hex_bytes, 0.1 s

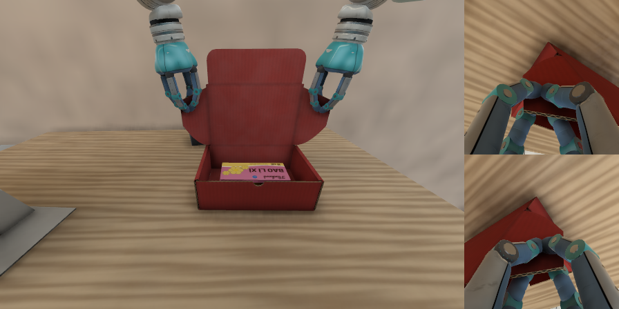R 210 91 408, -12 99 8, 18 10 -98, 0, tips 0 -6 123, 7 0 123, 0 8 123, -8 0 123. L -105 91 410, 12 99 8, 21 -11 97, 0, tips 0 8 121, 8 0 123, 0 -6 123, -7 0 123. Base. Head 0 28. Camera 1066, 0 47 88, 100 0 0

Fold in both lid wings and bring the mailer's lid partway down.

7DC81F7FD81980C8E6FFF8008008008008008008008008008008008007D97DD7FD7EC819722FFF800800800800800800800800800800800800800800800800800
